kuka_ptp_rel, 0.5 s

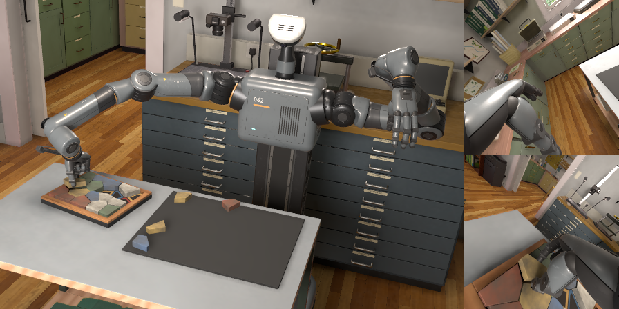R joints 77 75 -111 41 -75 103 -35, 460 -605 62, -2 -1 -100, -99 -17 2, 19, tips 17 21 124, 25 69 125, 6 45 63, -13 42 57. L joints -14 84 64 134 91 -108 48, 371 401 384, 0 0 -100, -96 -29 0, 96, tips 17 13 122, 29 -106 123, 6 -107 125, -18 -107 121. Torso joints 606. Base. Camera 1947 373 990, -87 -25 -42, -30 95 6

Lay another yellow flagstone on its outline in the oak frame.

R: PTP_REL {A1 -0.75, A2 -0.36, A3 0.24, A4 -0.37, A5 0.69, A6 -0.22, A7 1.55}
R: GRIP(3.6)
